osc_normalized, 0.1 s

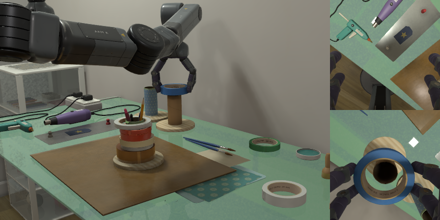R 754 -476 152, 0 0 -100, 0 100 0, 94, tips 22 -58 176, 22 55 176, -22 54 176, -22 -57 176. L 617 -32 297, 0 0 -100, 0 -100 0, 151, tips 22 88 176, 22 -88 176, -22 -88 176, -22 88 176. Camera -786 -732 457, 95 18 -24, 18 -98 -3

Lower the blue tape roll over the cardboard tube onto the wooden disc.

[0.000, 0.002, -0.060, 0.000, 0.000, 0.000, -0.05, 0.000, 0.000, 0.000, 0.000, 0.000, 0.000, 0.000, 0.000, 0.000, 0.000, 0.000, 0.000, 0.000, 0.000, 0.000, 0.000, 0.000, 0.000, -1.00, 0.000, 0.000, 0.000, 0.000, 0.000, 0.000, 0.000, 0.000, 0.000, 0.000, 0.000, 0.000]
